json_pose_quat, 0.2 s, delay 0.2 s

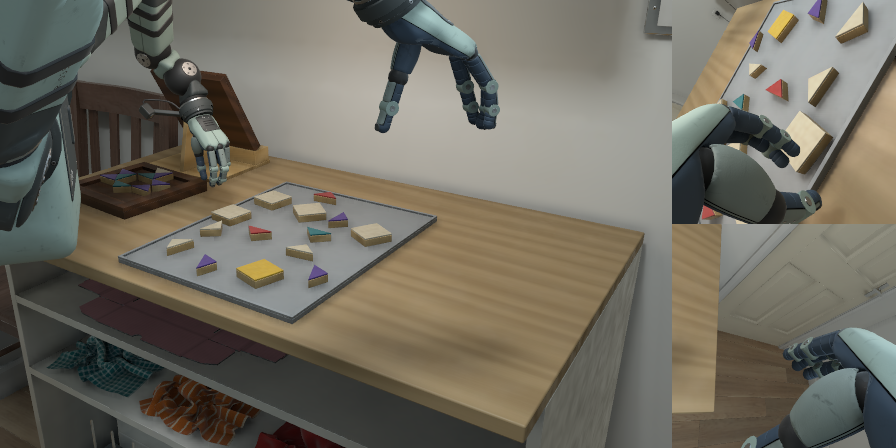R 481 -250 337, 0 0 -100, 100 0 0, 81, tips 13 -10 103, 18 89 104, 3 90 105, -11 90 102. L 340 422 74, 0 0 -100, -40 91 0, 30, tips 12 -18 105, 20 -60 105, 5 -61 105, -8 -34 56. Base. Camera 195 -854 499, 28 88 -38, 95 -30 0
{"right": {"position": [0.481, -0.250, 0.337], "rotation": [0.000, -0.707, -0.707, 0.001], "gripper": 0.081, "thumb": [0.013, -0.010, 0.103], "index": [0.018, 0.089, 0.104], "middle": [0.003, 0.090, 0.105], "ring": [-0.011, 0.090, 0.102]}, "left": {"position": [0.340, 0.422, 0.074], "rotation": [0.001, -0.206, 0.979, 0.002], "gripper": 0.030, "thumb": [0.012, -0.018, 0.105], "index": [0.020, -0.060, 0.105], "middle": [0.005, -0.061, 0.105], "ring": [-0.008, -0.034, 0.056]}, "base": [0.000, 0.000, 0.000]}

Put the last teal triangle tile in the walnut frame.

{"right": {"rotation": [0.001, -0.707, -0.707, 0.000]}, "left": {"position": [0.407, 0.336, 0.072], "rotation": [-0.001, 0.035, 0.999, 0.003]}}
